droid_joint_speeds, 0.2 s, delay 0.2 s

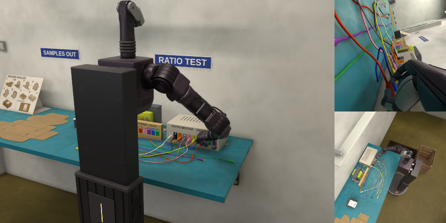R joints 35 36 -57 59 -54 40 49, 535 -141 40, 53 23 -82, -7 97 23, 2, tips 15 28 90, 16 48 91, 6 38 53, -9 36 47, -18 35 42. Torso joints 792. Base. Camera -935 -717 724, 84 46 -30, 48 -88 0

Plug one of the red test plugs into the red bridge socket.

[0.00, 0.00, 0.00, 0.00, 0.00, 0.00, 0.00, 1.00, 0.000, 0.000, 0.000, 0.000, 0.000, 0.000, 0.000, 0.000, 0.000, 0.000, 0.000, 0.000, 0.000, 0.000, 0.000, 0.000, 0.000, 0.000, 0.00]
